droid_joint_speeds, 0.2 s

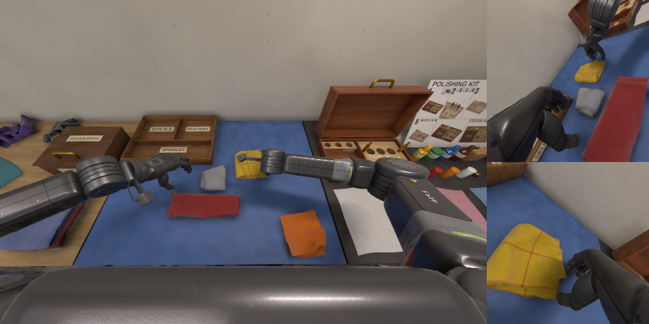R joints 59 31 -88 106 21 -87 90, 455 -107 34, 1 -8 -100, 98 -20 3, 45, tips 15 16 125, 21 77 125, 4 77 125, -12 78 122, -28 79 109. L joints 21 78 -41 138 47 -45 30, 338 215 143, 11 -8 -99, -81 57 -14, 58, tips 15 -10 124, 21 -83 125, 4 -84 125, -13 -84 122, -28 -86 109. Torso joints 362. Base. Head 0 54. Camera 66 1 624, 58 0 -82, 0 -100 0

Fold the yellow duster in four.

[-0.04, -0.04, -0.10, -0.12, -0.07, 0.12, 0.07, 0.53, 0.000, 0.000, 0.000, 0.000, 0.000, 0.000, 0.000, 0.000, 0.000, 0.000, 0.000, 0.000, 0.000, 0.000, 0.000, -0.01, -0.01, -0.01, -0.01, -0.02, 0.00, 0.00, 0.40, 0.000, 0.000, 0.000, 0.000, 0.000, 0.000, 0.000, 0.000, 0.000, 0.000, 0.000, 0.000, 0.000, 0.000, 0.000, 0.005, 0.000, 0.000, 0.00, 0.00, 0.00]
